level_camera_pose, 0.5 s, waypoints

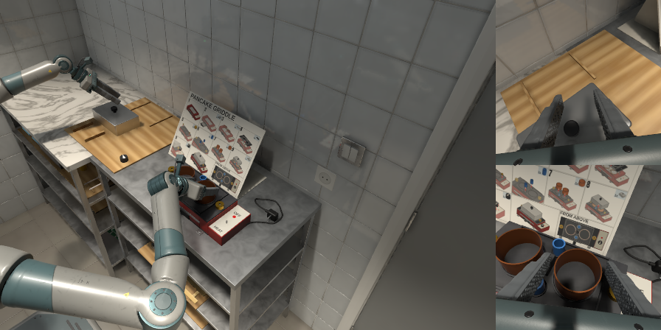R -114 850 879, 35 63 69, 89 0 -46, 91. L -571 826 1423, 68 71 20, 29 0 -96, 51. Base. Camera 981, 3 65 76, 100 -5 0
R471713470535563569589500454091 L357707606568571520529500404051 B500500500

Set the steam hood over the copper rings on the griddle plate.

R453701481518567572597500476055 L346710607567571522531500405051
